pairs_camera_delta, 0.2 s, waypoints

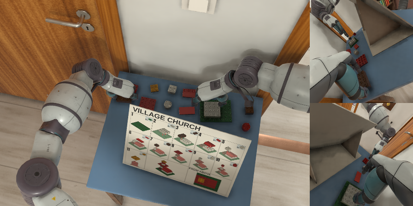R 203 2 1442, 4 38 93, -100 1 4, 50, tips 21 9 153, 21 106 155, 9 54 93. L -125 -26 1551, 2 25 97, -99 -11 5, 37, tips 22 -18 153, 22 -95 154, 9 -56 79. Base. Camera 1449, -2 -38 -93

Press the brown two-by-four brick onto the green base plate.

R: position x=-8 y=-1 z=+1 grip=+1 thumb thumb_x=+0 thumb_y=+0 thumb_z=+0 index index_x=+0 index_y=+1 index_z=+0 middle middle_x=+0 middle_y=+0 middle_z=+0 | L: rotation rx=-0.1 ry=+0.1 rz=-0.1 grip=-1 thumb thumb_x=-1 thumb_y=+1 thumb_z=+0 index index_x=+1 index_y=-1 index_z=+0 middle middle_x=+0 middle_y=+1 middle_z=+1 | base forward=+0 left=+0 turn_left=+0.0
